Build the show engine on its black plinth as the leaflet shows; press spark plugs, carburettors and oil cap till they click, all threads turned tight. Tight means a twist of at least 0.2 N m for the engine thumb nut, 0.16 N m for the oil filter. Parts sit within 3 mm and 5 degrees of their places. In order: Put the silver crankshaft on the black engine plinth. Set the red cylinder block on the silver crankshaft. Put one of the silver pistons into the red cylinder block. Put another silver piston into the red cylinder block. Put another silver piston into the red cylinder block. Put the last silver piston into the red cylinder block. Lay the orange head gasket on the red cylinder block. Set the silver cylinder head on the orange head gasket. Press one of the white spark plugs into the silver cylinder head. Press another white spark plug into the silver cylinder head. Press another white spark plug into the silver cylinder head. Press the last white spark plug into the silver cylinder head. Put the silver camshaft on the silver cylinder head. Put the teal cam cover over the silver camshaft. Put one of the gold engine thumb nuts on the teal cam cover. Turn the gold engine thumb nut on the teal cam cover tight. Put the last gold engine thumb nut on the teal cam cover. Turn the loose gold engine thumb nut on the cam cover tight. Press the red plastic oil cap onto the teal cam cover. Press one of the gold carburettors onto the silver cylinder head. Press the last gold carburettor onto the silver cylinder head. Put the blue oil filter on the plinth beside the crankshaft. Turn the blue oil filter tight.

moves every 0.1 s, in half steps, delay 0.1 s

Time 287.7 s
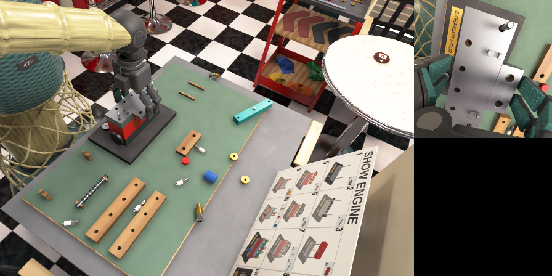C553 R465648389500600500587500450098e391542306

hold
hold
R500484500
R500466500
R500444496
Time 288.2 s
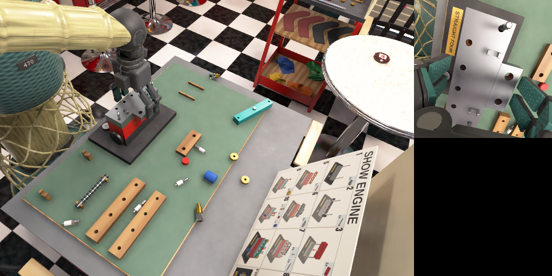C553 R465645388500600500587500450098e390541306

R500430489500500500460
R499428461500498500460
R500440433500500500460
R502470406500500500460
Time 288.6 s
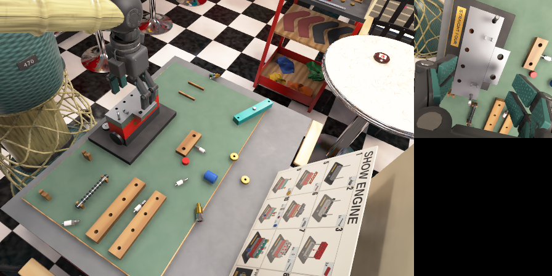C553 R465630380500600500587500451061e380538301

R501504395500500500460
R502522391500500500460
R500526392498500501467
R500524392498500501500
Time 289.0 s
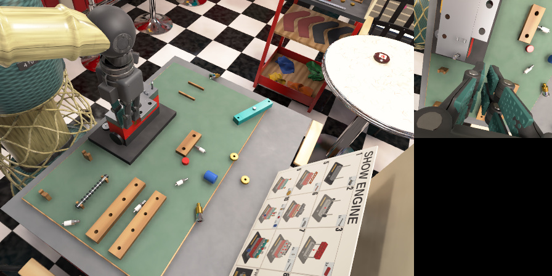C553 R465633357500600501587500451000e369545290

R501526393
R501526393
R501528393
R501536395
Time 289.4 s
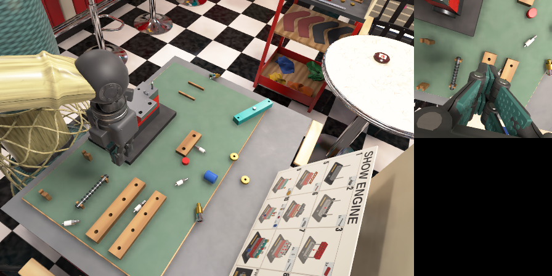C553 R465638334500600501587500451000e360552282

R500550402
R502568421
R501584441
R500588465
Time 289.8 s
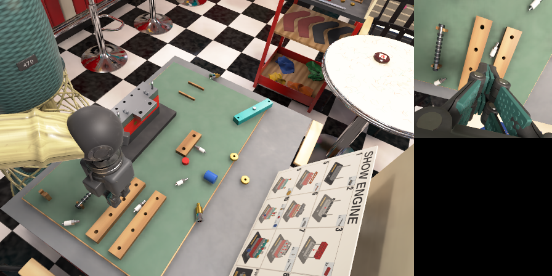C553 R465652316500600501587501451000e356562276

R500582485
R501560497
R501538502
R501514502
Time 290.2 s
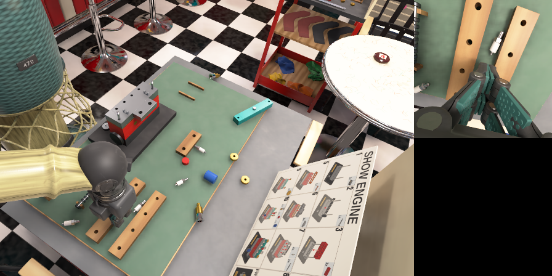C553 R465666313500600500587500451000e359567274

R499504503
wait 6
R501498502
hold
hold
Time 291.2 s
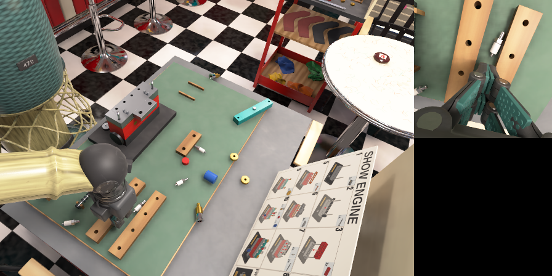C553 R465667314500600500587500451000e359567274

hold
R500510500
R500522500
R500532500
R502532499
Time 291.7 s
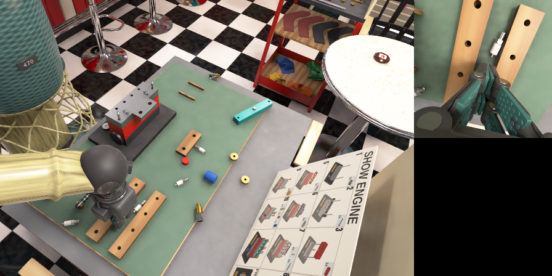C553 R465670314500600500587500451000e360569274

R505522507499502498500
R509510516
R511504521
R513500525
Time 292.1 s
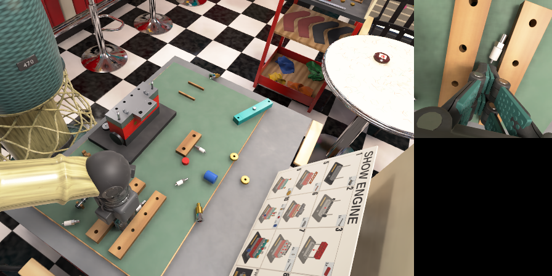C553 R467674315501600500587499450000e363570275

R517500530
R518500533
R519500535
R521498535
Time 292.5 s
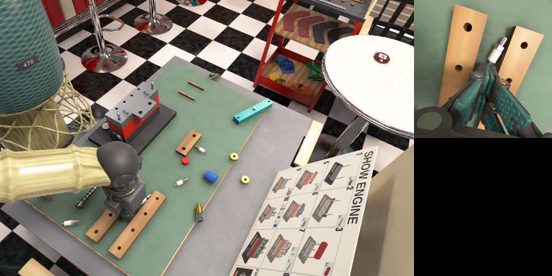C553 R470674322501600500587499450000e369569277

R521498535
R522498536
R519498535
R519500535
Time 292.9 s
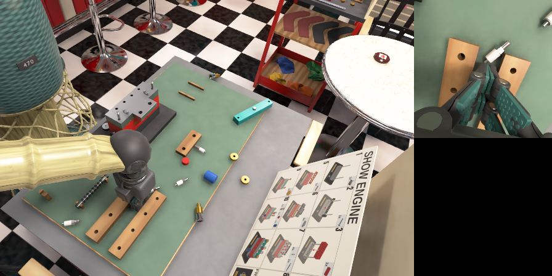C553 R475674330501600500587499450000e376568281

R518500532
R516500528
R513500521
R508500514
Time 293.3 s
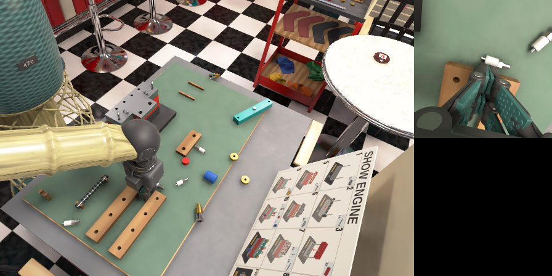C553 R478674336501600500587499450000e381568283

R503500507
hold
hold
R501482502
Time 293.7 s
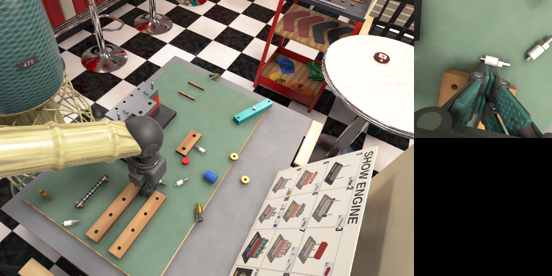C553 R479674337501600500587499450000e382568284

R501464502
R508448503508504492500
R518444507519512483537
R534458509533522471500
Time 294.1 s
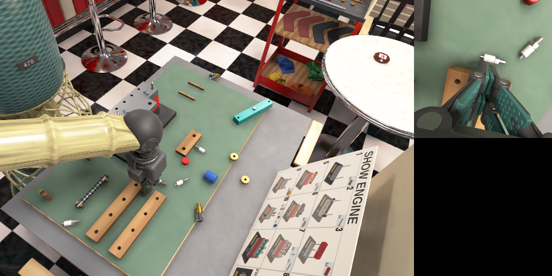C553 R480666338505600504585498448000e376566282

R547476515546530459500
R554486514552532452500
R554486514551534450500
R549488514549532451500
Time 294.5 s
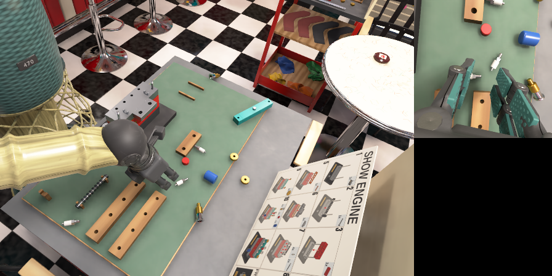C553 R491660341537588530571495430037e363578272

R545494514545528457500
R527508508531518472500
R512520503515510485500
R503516503
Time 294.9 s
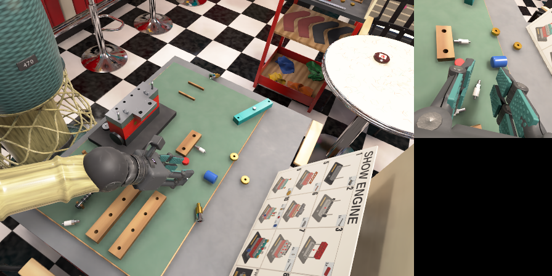C553 R498660343562566542557499418037e358588268

R501506502
hold
hold
hold
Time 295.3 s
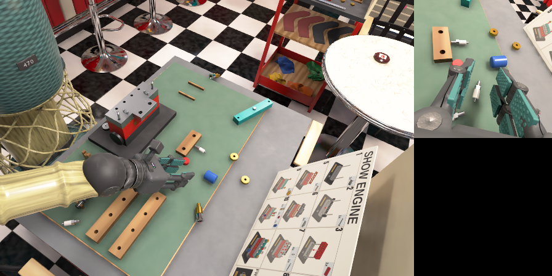C553 R498662343564564542556499417037e358588268

hold
R503512503
R503526503
R503534501
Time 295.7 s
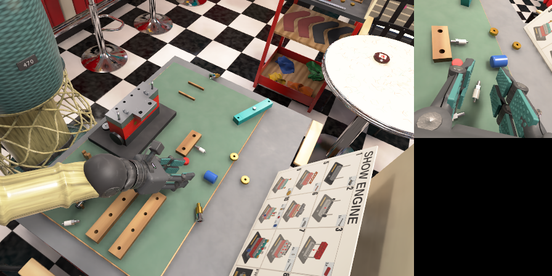C553 R499665343564564542556499417037e359589268

R500534500
R500526500
R501516502
hold
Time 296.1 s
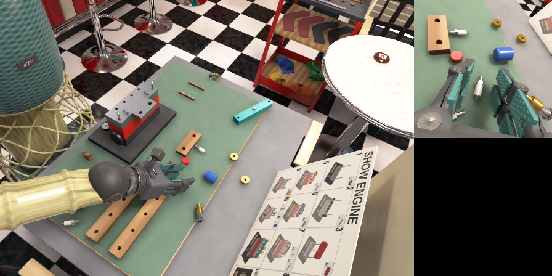C553 R499670343564564542556499417037e361591268

hold
R500500500
R500500500500502500463
hold
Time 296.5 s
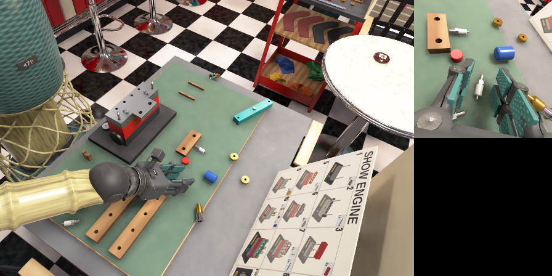C553 R499671343564564542555499417037e361591268

hold
hold
hold
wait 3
R501480502
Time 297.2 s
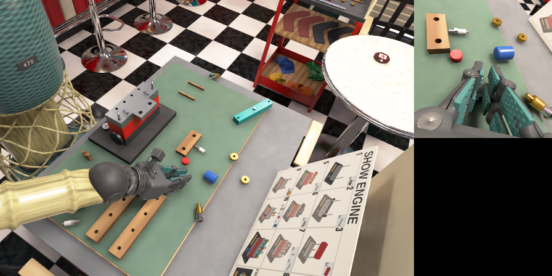C553 R499671343564564542555499417010e361591268

R499456503500498500500
R494424507496496500500
R490402517487490501500
R479398537473478503500
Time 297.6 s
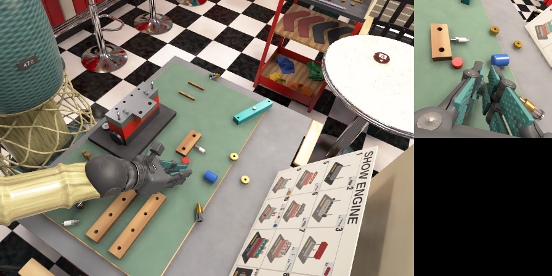C553 R498659344564565541557497418010e358584268

R466408558458464503500
R454432576441454503500
R447452590431446505500
R443466596426442505500
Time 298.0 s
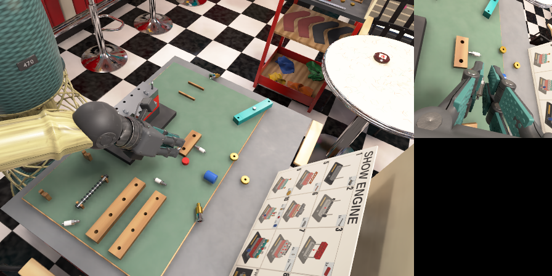C553 R490641357552579532577473442010e363565276

R442472598424438506500
R441474597422440507500
R441474597422440507500
R443474596422440507500
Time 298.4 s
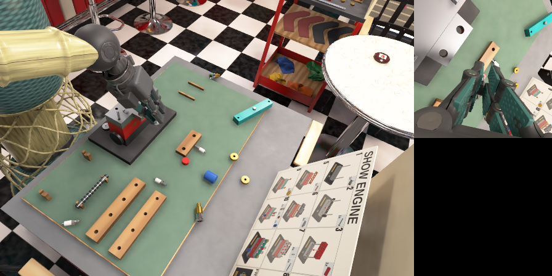C553 R478635377541591504591459501010e375540297

R442474594424440506500
R443476596424440506500
R444482593426442505500
R455512578437452505500
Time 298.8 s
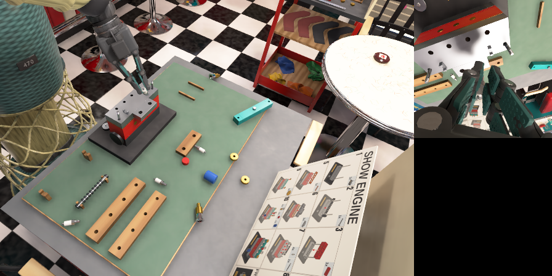C553 R465630397544586472578479559010e385517329

R467544555456466503500
R483552527477482501500
R494538507
R498518501501498502500
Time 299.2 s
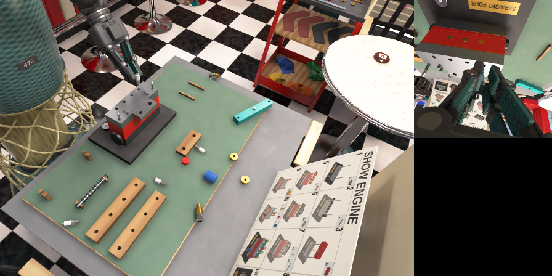C553 R459637407550576459564500577010e395514347

hold
hold
R500504500
R500508500
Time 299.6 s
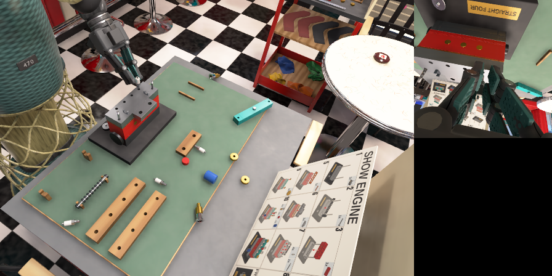C553 R459639407550577460563500577010e395515347

R500512500
R500514500
R500514500
R500518500
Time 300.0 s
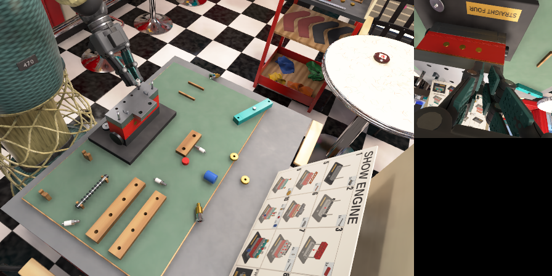C553 R459641407550576459564499577010e397516348

hold
R500502500
hold
hold
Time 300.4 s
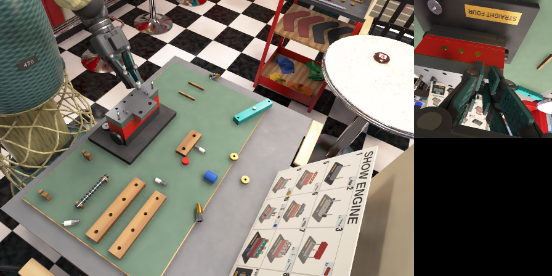C553 R459643407550577460564500577010e398517348

R500504500
R500508500
R500514500
R500516500
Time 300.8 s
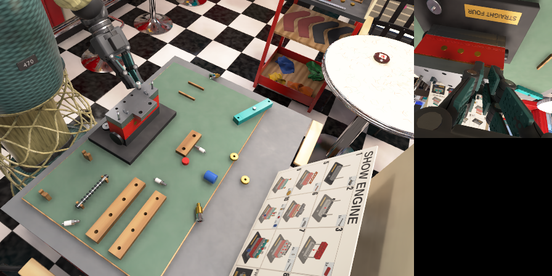C553 R459643407551576459564499577010e399516349

R500516500
R500514500502500504500
hold
hold
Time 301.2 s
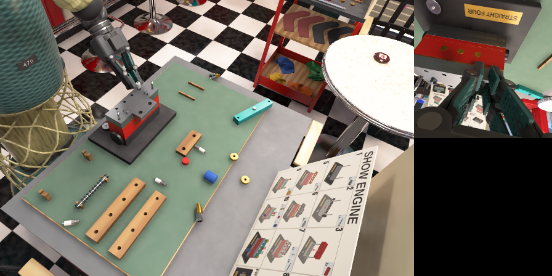C553 R459644407551575458564500577010e399516350

R500508500
R500504500
R500498500
R500494500
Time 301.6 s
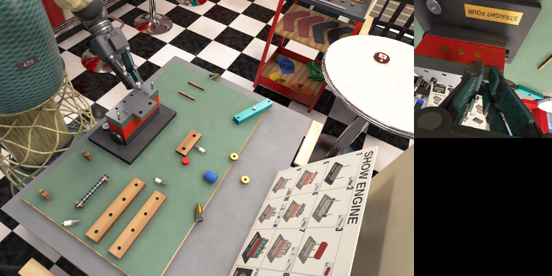C553 R459644407550576459564500577010e398516349

hold
hold
hold
R499500503
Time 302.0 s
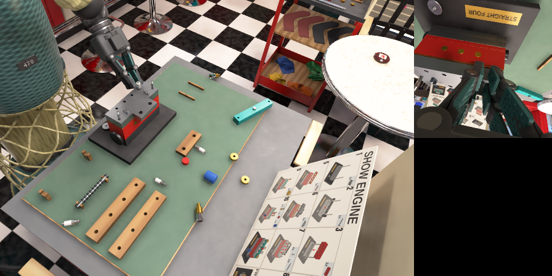C553 R459643407549577460564500577010e398517348

R499502503499500498510
R500502500499500498508
hold
hold
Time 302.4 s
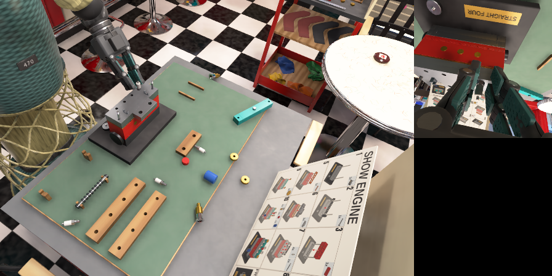C553 R459644407550576459564499577019e398517349

hold
hold
R499482503
R498464501e476490484
R500444500501500502500
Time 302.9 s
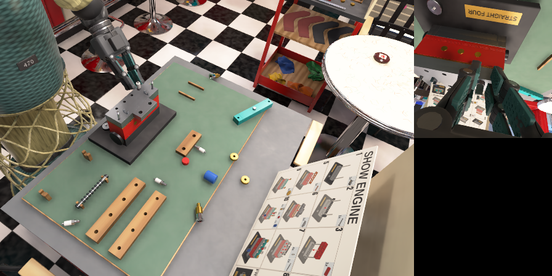C553 R459641407550576459564500577019e396515347

R507434495504500505518
R530432483515500520500
R553444467527500534500
R575480451536498545500
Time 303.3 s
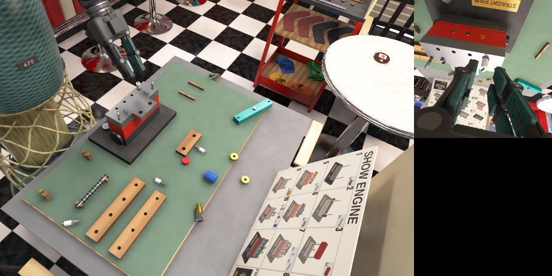C553 R463627405542584465564500577037e387517332

R583518445543498551500
R587538448545498555500
R585542449542500554500
R584542447542500554500
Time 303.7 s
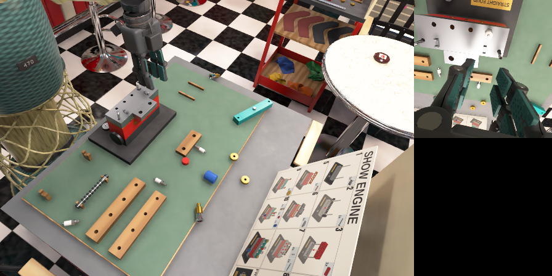C553 R481630394506600494563501578037e399544311

R585542445544498553500
R585542445544498553500
R584542447541500552500
R578552454538500549500
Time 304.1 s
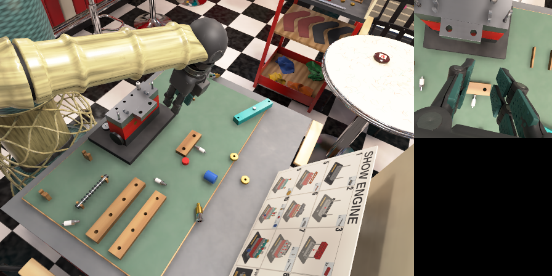C553 R499639382466590527562500579037e416574308

R571568457536498545500
R553580467528498536500
R535584481516500522500
R515566494507500510500
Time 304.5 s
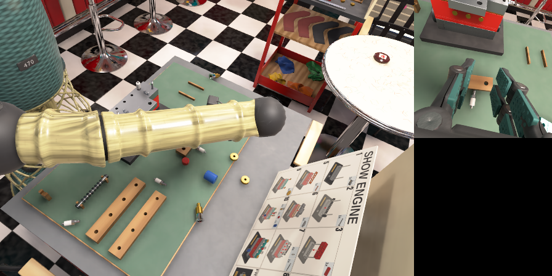C553 R512654373442567546562499579037e430600318

R504546498
R501524502
R501510502
hold
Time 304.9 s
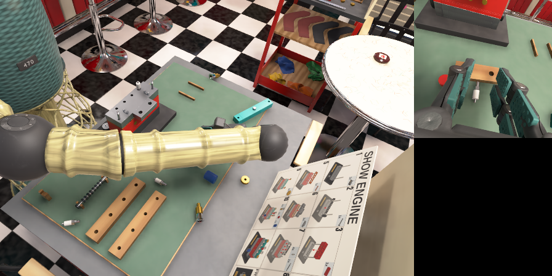C553 R514662372440564548562499579037e432605320

R500500500498500501500
hold
hold
R498508501500496500500
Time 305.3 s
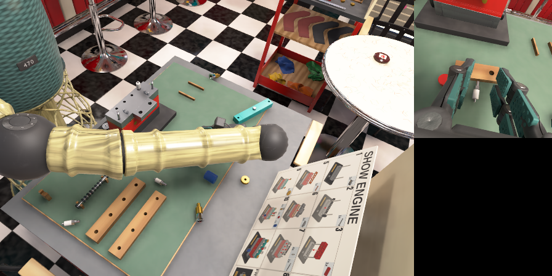C553 R514662372440565547562500579037e432605320

R498520501500494500500
R500532500500494500500
R500534500
R499530503
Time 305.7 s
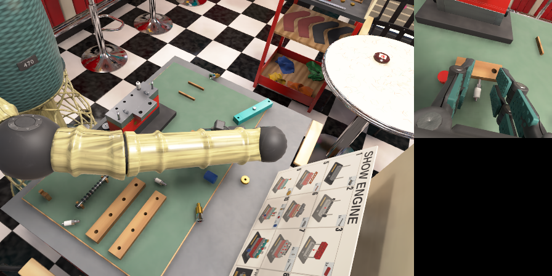C553 R514667372438565545559500581037e433608321

R499520503e502502504
R501510502e502498504
R500502500
hold
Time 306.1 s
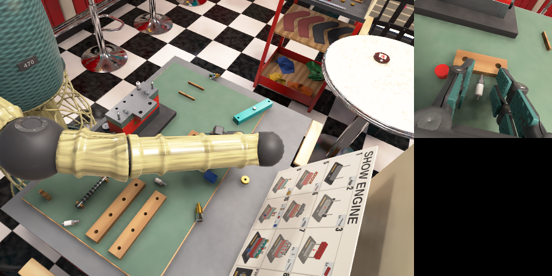C553 R514671373438565545559500581037e433609322

R500500500500500500463
hold
hold
hold
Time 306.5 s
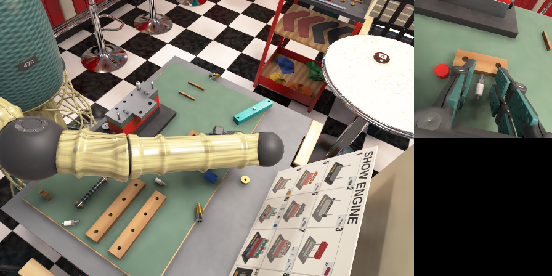C553 R514671373438565545558500581013e433609322

hold
hold
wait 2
R500482500
R500462500
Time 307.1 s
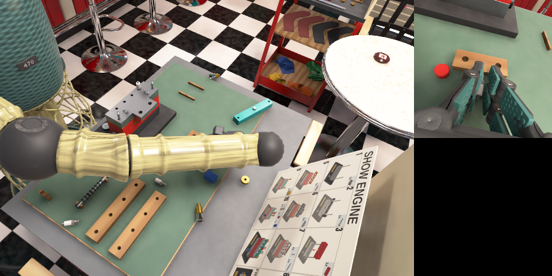C553 R514670372438564545559500581011e433609322

R498438501
R494420502499500498500
R484402509493500490500
R469398515486500482500e458402463
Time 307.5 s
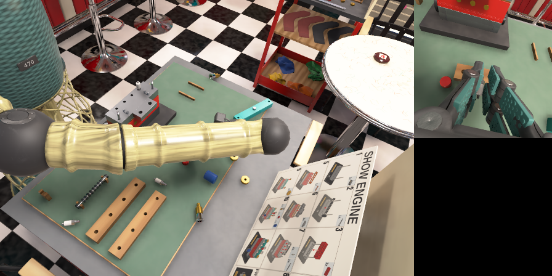C553 R512654373440568543559500581011e430598319

R449412524477502471500
R435430532471502462500
R423450534466502456500
R419464539462502451500
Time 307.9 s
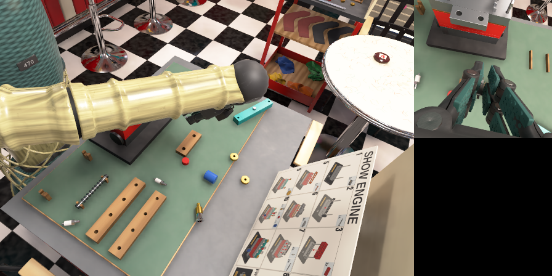C553 R499638379462588527559501581010e415573308

R413472541460502447500
R408472543460502445500
R406472544457504444500e417376515
R403470547454504441500e430388530
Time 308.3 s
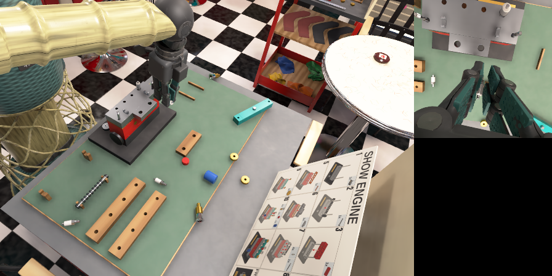C553 R480632388502600497562501579010e396546307

R401472548454502441500e442386557
R401480548454502441500e455376593
R412498544459502448500e473382622
R439532530472502464500e504420618
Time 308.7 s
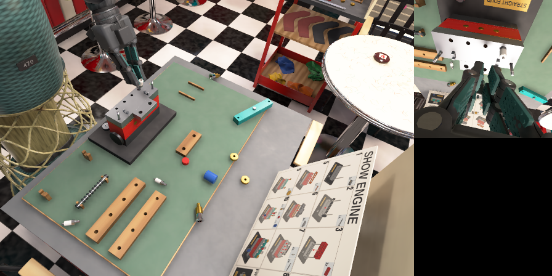C553 R459629398543583465563500578010e386521325

R469552515485502480500e529468583
R490548502
R497532499
R498512501
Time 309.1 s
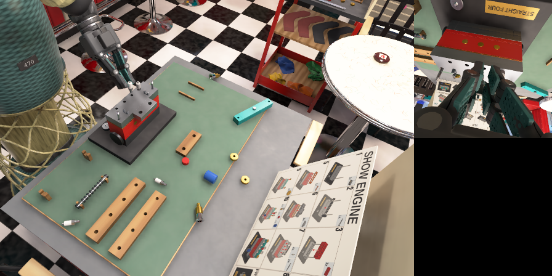C553 R455638400550577460563499577010e391517336

R499502503498500501500
hold
hold
R502504499502500499500
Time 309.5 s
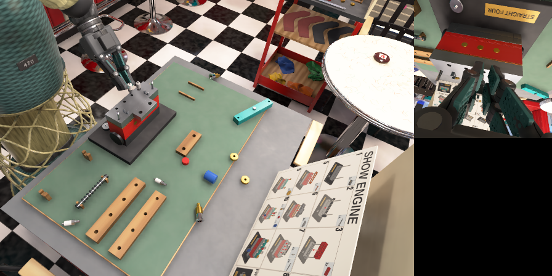C553 R455638400549577459563500577010e392517337

R503508501504500498500
R503512501
R501514502
R500514500
